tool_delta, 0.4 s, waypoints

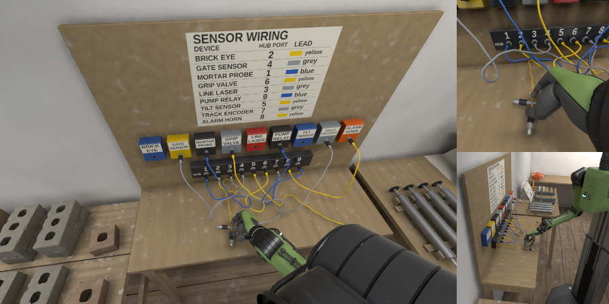R 15 759 344, -56 82 10, 19 1 98, 15, tips 15 26 124, 15 68 125, 7 43 74, -10 40 66. Base. Head -34 46. Camera 1625, 0 72 70, 100 0 0

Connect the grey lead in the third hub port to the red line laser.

R510512524499501500501t499499500i500500499m500500500r500500500 B500500500
